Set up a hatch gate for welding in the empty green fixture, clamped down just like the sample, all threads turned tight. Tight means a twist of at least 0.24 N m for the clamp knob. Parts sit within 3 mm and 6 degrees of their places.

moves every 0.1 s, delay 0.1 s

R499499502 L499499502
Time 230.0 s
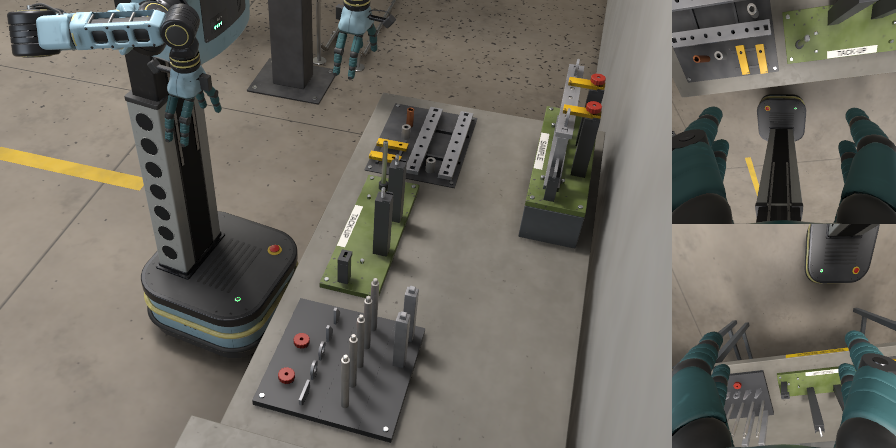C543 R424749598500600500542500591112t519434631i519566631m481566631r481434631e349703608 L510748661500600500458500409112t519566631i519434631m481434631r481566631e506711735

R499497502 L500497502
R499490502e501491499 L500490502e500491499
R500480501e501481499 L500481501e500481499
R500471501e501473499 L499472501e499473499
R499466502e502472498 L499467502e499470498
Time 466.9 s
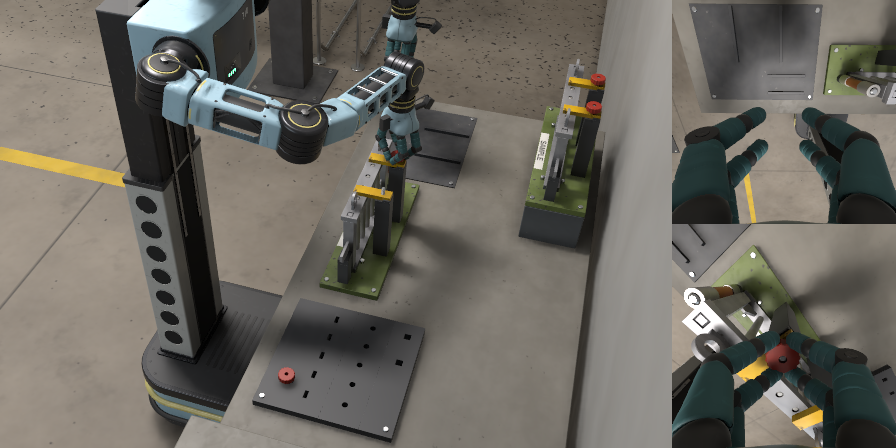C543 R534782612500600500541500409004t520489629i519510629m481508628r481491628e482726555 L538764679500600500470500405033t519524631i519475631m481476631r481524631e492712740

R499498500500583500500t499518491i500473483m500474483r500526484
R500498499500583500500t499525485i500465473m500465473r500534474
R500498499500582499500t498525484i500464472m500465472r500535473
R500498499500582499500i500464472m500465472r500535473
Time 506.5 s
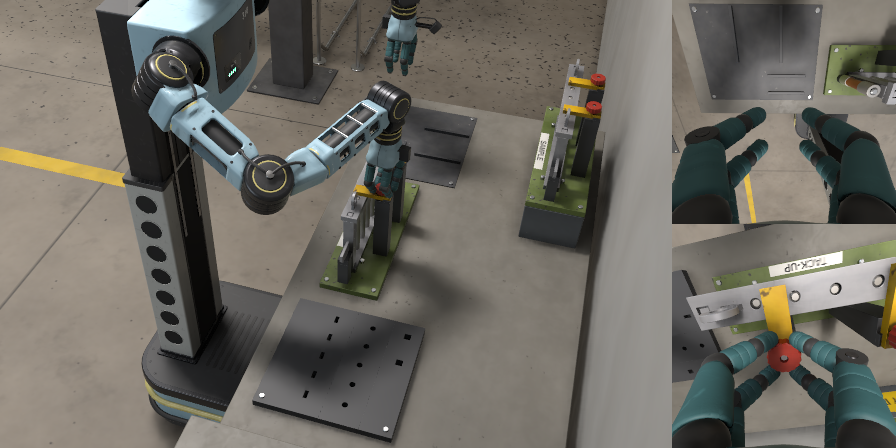C543 R525782584499600500542500591010t519487630i519513630m481513630r481488630e467740535 L538764679500600500470500405033t519524631i519475631m481476631r481524631e492712740

R499499499500445500500t500494500i500506500m500506500r500494500
R499499499500429500500t500492500i500508500m500509500r500491500
R499499499500421500500i500508501m500507501r500491501
R499499500500418500500t500497501i500505501m500504501r500495501
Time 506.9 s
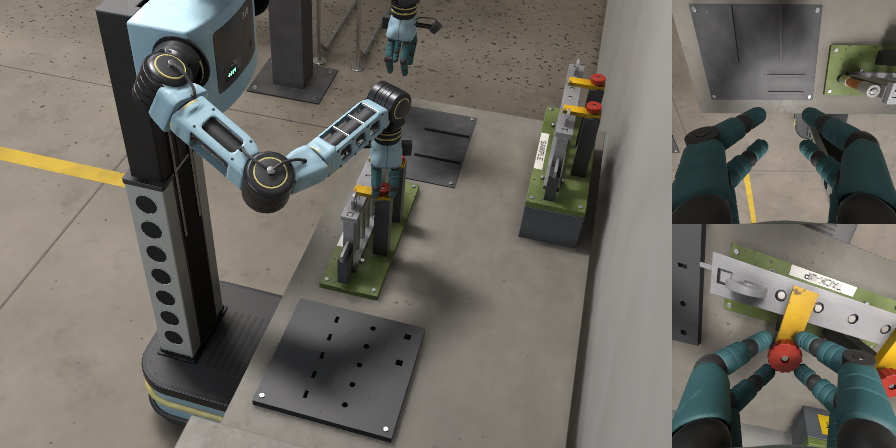C543 R525782584499600500478500598025t519479630i519521631m481521630r481480630e468736534 L538764679500600500470500405033t519524631i519475631m481476631r481524631e492712740

R498499500500417500500i500501500
R498499500500418500500
R498499499500418500500t499500500
R499500499500418500500
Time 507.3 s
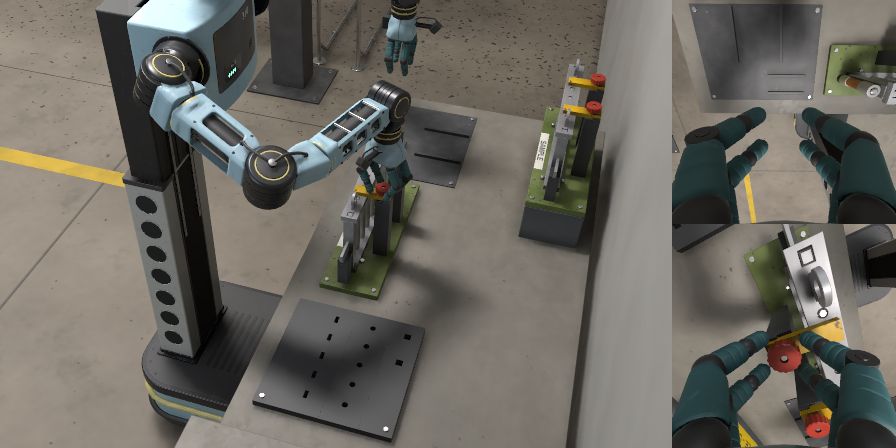C543 R525782584500600499410500544027t519479631i519522631m481522631r481478631e469732532 L538764679500600500470500405033t519524631i519475631m481476631r481524631e492712740

R499499499500417500500
R499500499500417500500
R499499499500417500500
R498500499500417500500
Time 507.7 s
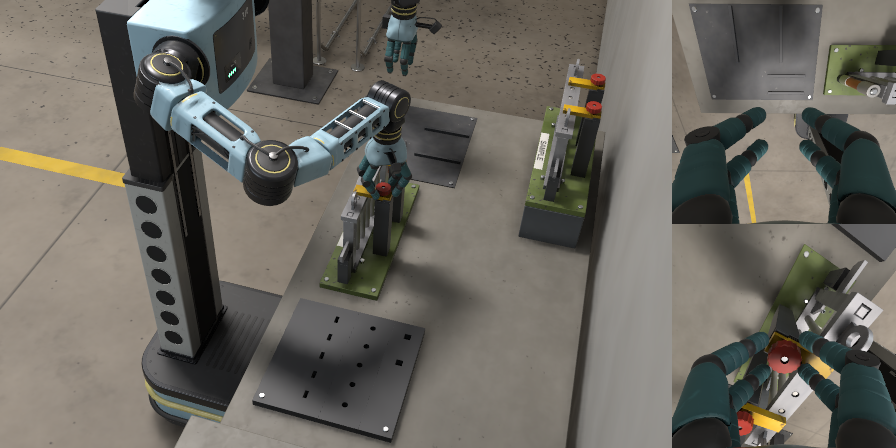C543 R525782584500600499410500457027t518479631i519522631m481522631r481478631e469729531 L538764679500600500470500405033t519524631i519475631m481476631r481524631e492712740

R498499499500418500500
R498499500501418500500
R499499500501418500500
R499499499500417500500
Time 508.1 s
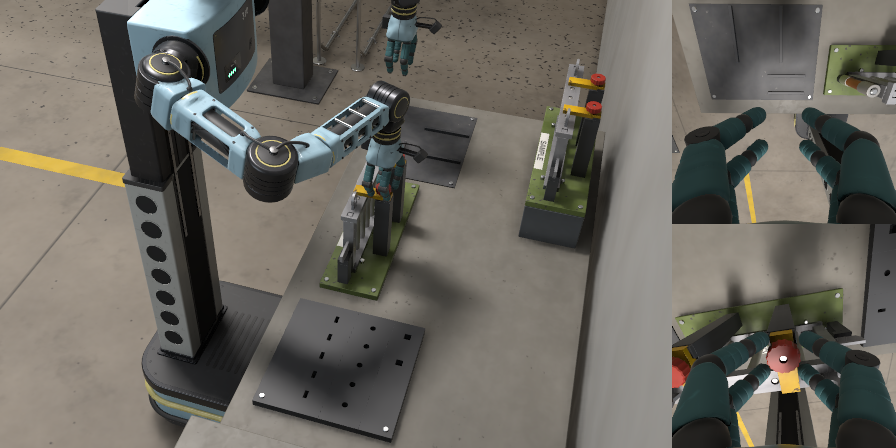C543 R525782584500600500477500403027t518479631i519522631m481522631r481478631e469726530 L538764679500600500470500405033t519524631i519475631m481476631r481524631e492712740

R499500499500417500500
R499499499500417500500
R498499499500418500500
R498499499500418500500
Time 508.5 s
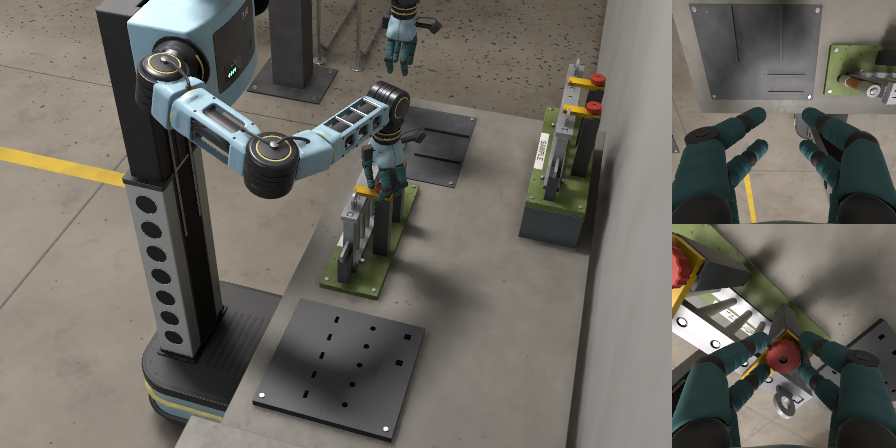C543 R525782584500600500562500421027t518479631i519522631m481522631r481478631e470723530 L538764679500600500470500405033t519524631i519475631m481476631r481524631e492712740

R499499499500418500500t500505500i500496500m500495500r500505500
R499500499500417500500
R499500499500423500500t500505500i500496500m500495500r500505500
R499499500500444500500t500505500i500496500m500495500r500505500
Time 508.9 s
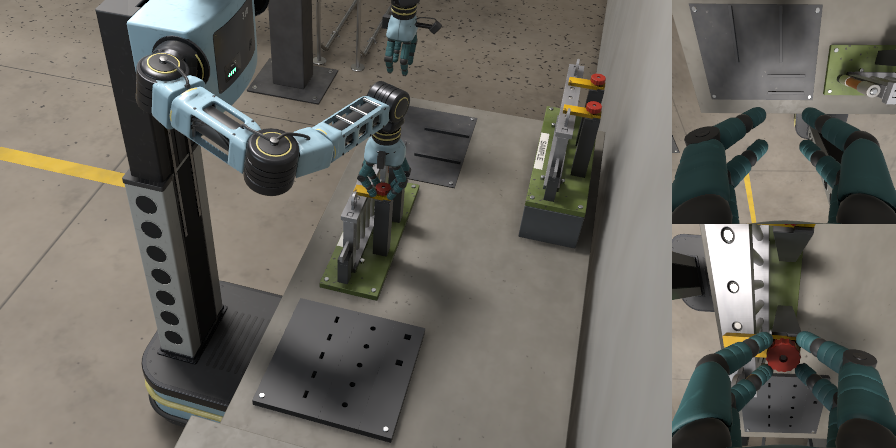C543 R525782584500600500600500498019t518483631i519518631m481518631r481482631e470721529 L538764679500600500470500405033t519524631i519475631m481476631r481524631e492712740

Rt500501500i500496500m500496500r500504500
Ri500498500m500499500r500501500
Rt500504498i500494498m500494497r500506497
Rt500508497i500490496m500489495r500511495
